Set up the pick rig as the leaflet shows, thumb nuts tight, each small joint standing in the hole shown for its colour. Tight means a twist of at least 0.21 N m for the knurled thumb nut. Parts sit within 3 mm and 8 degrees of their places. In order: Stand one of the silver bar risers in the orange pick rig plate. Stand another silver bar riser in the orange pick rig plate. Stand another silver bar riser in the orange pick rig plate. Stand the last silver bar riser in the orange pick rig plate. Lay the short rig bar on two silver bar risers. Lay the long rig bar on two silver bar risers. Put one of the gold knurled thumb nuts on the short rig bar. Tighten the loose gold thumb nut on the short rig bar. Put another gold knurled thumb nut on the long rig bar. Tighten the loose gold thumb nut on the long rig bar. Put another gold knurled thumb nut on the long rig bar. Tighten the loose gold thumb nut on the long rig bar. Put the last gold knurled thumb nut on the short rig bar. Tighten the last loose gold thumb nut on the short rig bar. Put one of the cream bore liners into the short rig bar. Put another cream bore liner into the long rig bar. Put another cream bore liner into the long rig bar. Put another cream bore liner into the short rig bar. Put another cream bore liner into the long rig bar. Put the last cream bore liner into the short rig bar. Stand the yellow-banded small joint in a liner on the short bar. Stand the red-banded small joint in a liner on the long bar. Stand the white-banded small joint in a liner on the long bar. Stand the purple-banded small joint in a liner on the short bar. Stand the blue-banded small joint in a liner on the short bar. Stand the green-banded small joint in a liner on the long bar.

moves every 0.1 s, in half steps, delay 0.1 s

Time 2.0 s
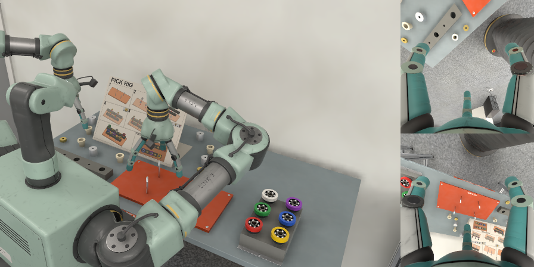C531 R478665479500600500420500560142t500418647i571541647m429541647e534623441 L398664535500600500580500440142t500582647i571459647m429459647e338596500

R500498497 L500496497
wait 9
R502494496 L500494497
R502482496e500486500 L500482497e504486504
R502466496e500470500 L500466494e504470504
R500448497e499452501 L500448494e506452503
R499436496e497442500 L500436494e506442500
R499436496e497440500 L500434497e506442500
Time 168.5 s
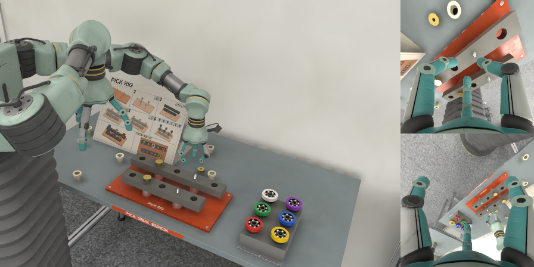C531 R445633466499600500525500597142t500418647i571541647m429541647e430591399 L515707540499600499578500437043t500529647i525485646m475485647e457623573

B548541430
B542536438
B535530449
B525522462
B514513479
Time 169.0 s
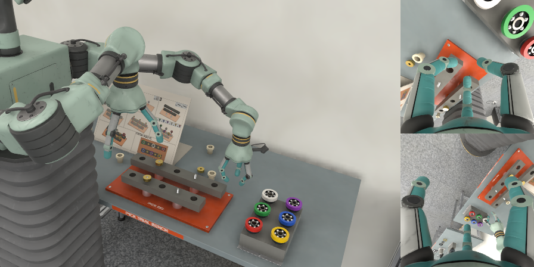C531 R463632457499600500544500590142t500418647i571541647m429541647e434591395 L546707516499600500564500423043t500529647i525485646m475485647e496622561

hold
hold
hold
hold
hold
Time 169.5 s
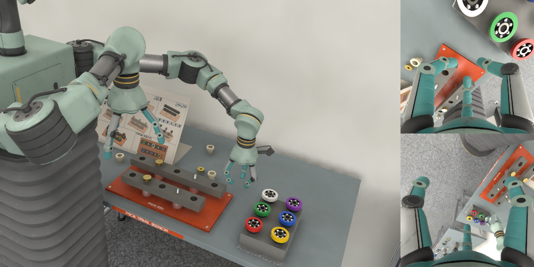C531 R462632457500600500545500589142t500418647i571541647m429541647e435591395 L546705515500600500563500422043t500530647i525485646m475485647e498622560

hold
hold
hold
hold
hold
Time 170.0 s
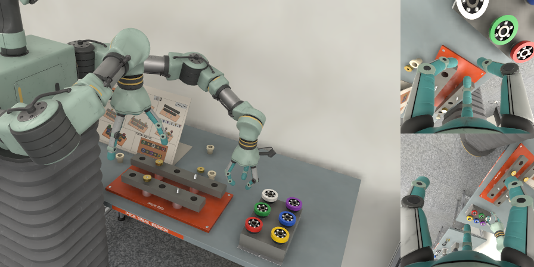C531 R463632457500600500545500589142t500418647i571541647m429541647e435591395 L548706515500600500563500422043t500530647i525485646m475485647e498623560

hold
hold
L496506520500484500500
L492512542500464500500
L488522576500438500500
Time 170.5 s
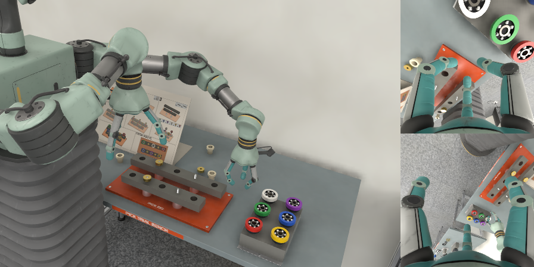C531 R463632457500600500545500589142t500418647i571541647m429541647e435591395 L547707518500600500569500428043t500530647i525485646m475485647e497623562

L484528598500418500500
L480536615500404500500
L478538622500398500500
L477538623500396500500
L475536625500394500500
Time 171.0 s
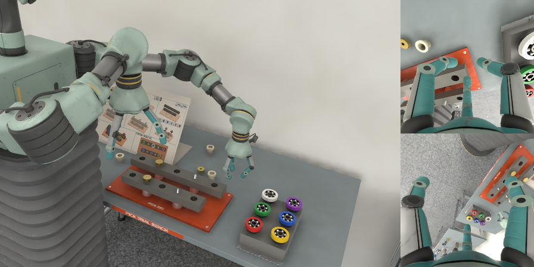C531 R463632457500600500545500589142t500418647i571541647m429541647e435591395 L544714539500600499598500480043t500530647i525485646m475485647e493626576

L471534626501394499500
L468530626501396499500
L463526626500402500500
L463522626500410500500
L461518627500422500500
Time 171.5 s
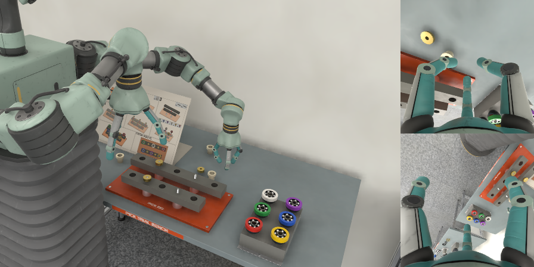C531 R463632457500600500545500589142t500418647i571541647m429541647e435591395 L537723569500600500581500559043t500530647i525485646m475485647e480630596

L461514627500436500500
L462510628500452500500
L464506627500466500500
L462502628500480500500
L457500625501488499500
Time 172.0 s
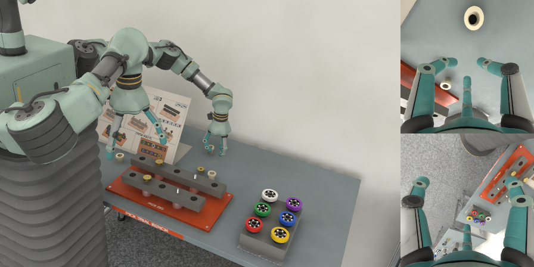C531 R463632457500600500545500589142t500418647i571541647m429541647e435591395 L530726597500600499554500584043t500530647i525485646m475485647e470628607

L447496623
L437492619501496499500
L425488611
L415486603500496500500
L405484594500496500500
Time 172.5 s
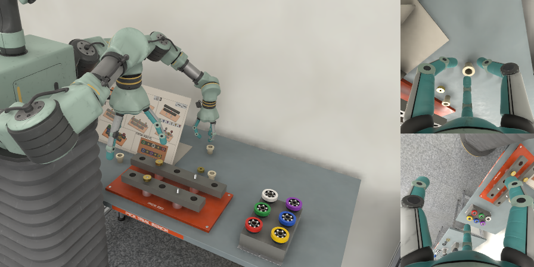C531 R463632457500600500545500589142t500418647i571541647m429541647e435591395 L516725622501600500551500586043t500530647i525485646m475485647e459623616

L399484588500494500500
L394484582500494500500
L391486577500492500500
Re503502503 L392496571500492500500e454468523
L401508560500492500500
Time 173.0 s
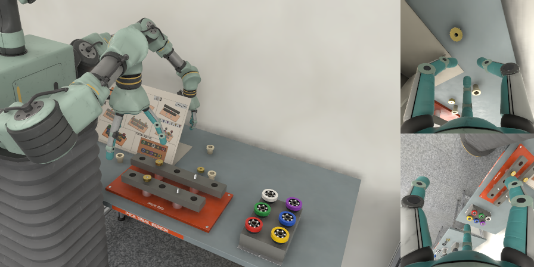C531 R463632457500600500545500589142t500418647i571541647m429541647e435591394 L494723640501600500547499588043t500530647i525485646m475485647e447612624

L432526538
L464538517
L488532505
hold
hold
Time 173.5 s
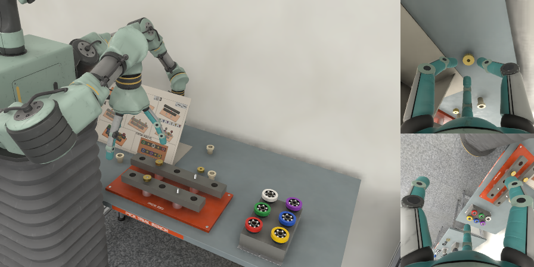C531 R463632457500600500545500589142t500418647i571541647m429541647e435591395 L486729645501600500545500589043t500530647i525485646m475485647e446614624

hold
hold
L497496497500498500500
hold
hold
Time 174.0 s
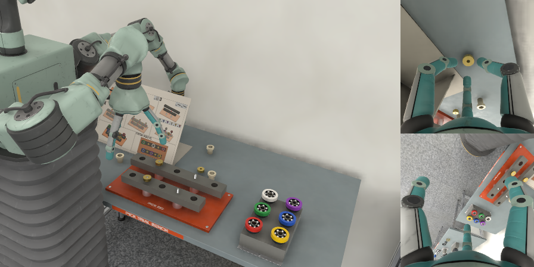C531 R463632457500600500545500589142t500418647i571541647m429541647e435591395 L485729646501600500544500590043t500530647i525485646m475485647e446614624

hold
hold
hold
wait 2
L499510499
L502526496
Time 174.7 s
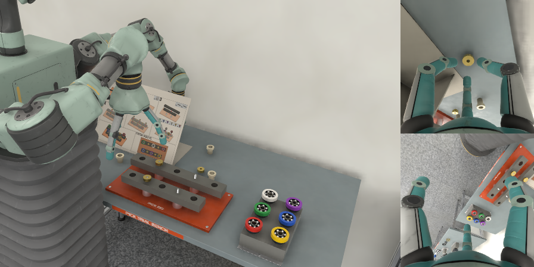C531 R463632457500600500545500589142t500418647i571541647m429541647e435591395 L486729645501600500544500590043t500530647i525485646m475485647e447615624

L503540494
L503542497t500496500i498502500m504502500
L501538499t500488500i491506500m510506500
L499530499t500489500
L496518498t500497499i496502499m504503498
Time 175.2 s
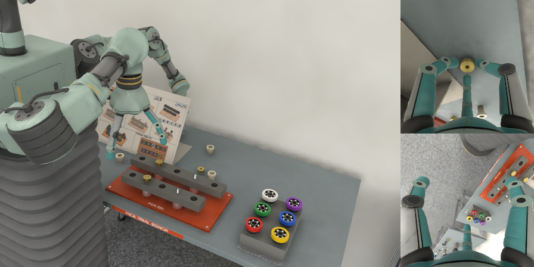C531 R463632457500600500545500589142t500418647i571541647m429541647e435591395 L487738645500600500544500590027t500521647i519489646m481489647e453622620

Lt500495497i493504497m508505496
Lt500491495i488507494m512507493
Lt500492497i490506496m510505496
Lm510505496
L499494499
L499474499t500492497i490506495m511506495
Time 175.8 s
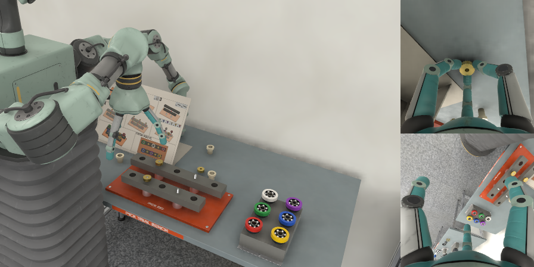C531 R463632457500600500545500589142t500418647i571541647m429541647e435591395 L486739645500600500544500590024t500520646i518490646m482490646e453623620

L502450496m512506495
L516422488500502500500t500491496i489507494
L539406475
L567406458500504500500
L586418443500506500500
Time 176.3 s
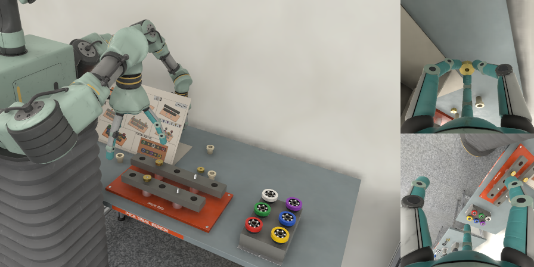C531 R463632457500600500545500589142t500418647i571541647m429541647e435591395 L491727643500600500545500589024t500520646i518490645m483490646e448616623

L597436428500508500500
L600448420500510500500
L595456409500512500500
L586456401500514500500
L567458389500518500500
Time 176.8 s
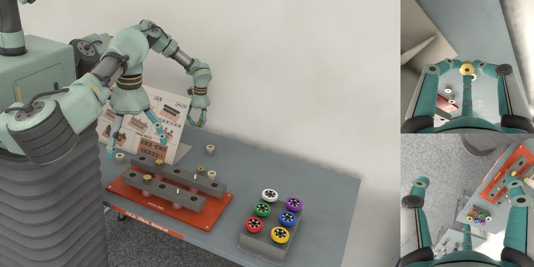C531 R463632457500600500545500589142t500418647i571541647m429541647e435591395 L512715627500600500551500586024t500520646i518490645m483490646e452616621

L550456379500522500500
L529458371500522500500
L515460368500522500500
L500462365500518500500
L487466363499514499500
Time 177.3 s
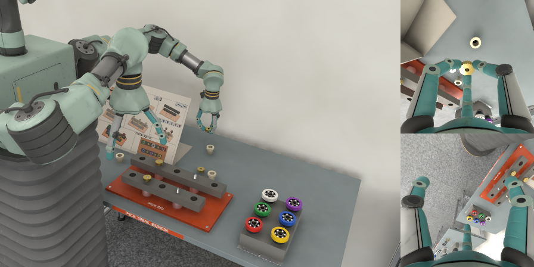C531 R463632457500600500545500589142t500418647i571541647m429541647e435591395 L521706597500600500565500576024t500520646i518490645m483490646e459619617

L477468364499504499500
L468470367500494500500e531506480
L464474365500478500500e535510473
L461478365500464500500e544512465
L459486365499446501500
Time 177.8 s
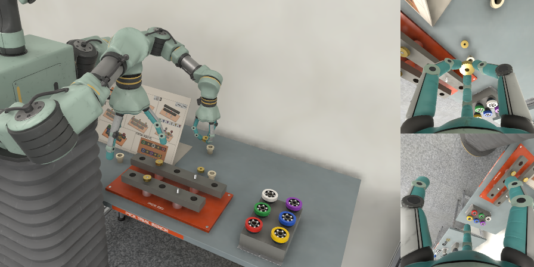C531 R463632457500600500545500589142t500418647i571541647m429541647e435591395 L516700568501600500559499581024t500520646i518490645m483490646e465620613

L459492368499430501500
L461508373499416501500
L463526388500410500500
L473542419500426500500
L483546454500452500500m511507494
